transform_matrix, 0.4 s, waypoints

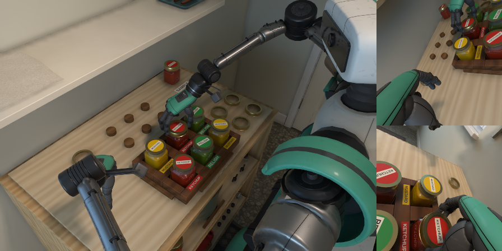R 506 0 122, -1 1 -100, 53 85 1, 66, tips 15 8 125, 24 89 126, 6 90 125, -10 40 63, -21 39 56. L 463 338 189, 0 0 -100, -71 71 0, 90, tips 15 6 124, 24 -99 126, 6 -99 126, -10 -40 66, -22 -39 59. Base. Camera 76 574 812, 41 -60 -69, -81 -59 4
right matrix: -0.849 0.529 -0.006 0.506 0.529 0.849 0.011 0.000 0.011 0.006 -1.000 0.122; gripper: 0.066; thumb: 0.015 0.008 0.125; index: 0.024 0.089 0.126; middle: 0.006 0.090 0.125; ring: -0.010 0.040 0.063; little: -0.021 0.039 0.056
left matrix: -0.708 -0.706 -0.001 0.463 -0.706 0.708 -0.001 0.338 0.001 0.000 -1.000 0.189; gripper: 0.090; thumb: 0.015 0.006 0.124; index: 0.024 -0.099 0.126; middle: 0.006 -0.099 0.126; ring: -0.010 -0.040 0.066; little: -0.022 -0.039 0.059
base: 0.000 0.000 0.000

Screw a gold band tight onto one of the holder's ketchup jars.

right matrix: -0.401 0.916 -0.013 0.505 0.916 0.401 0.003 0.000 0.008 -0.011 -1.000 0.121; gripper: 0.051; thumb: 0.017 0.040 0.119; index: 0.022 0.072 0.125; middle: 0.006 0.071 0.122; ring: -0.010 0.040 0.059; little: -0.021 0.040 0.053
left matrix: -0.708 -0.706 -0.002 0.463 -0.706 0.708 -0.001 0.339 0.002 0.001 -1.000 0.189; gripper: 0.089; thumb: 0.015 0.005 0.124; ring: -0.010 -0.040 0.065; little: -0.021 -0.039 0.059
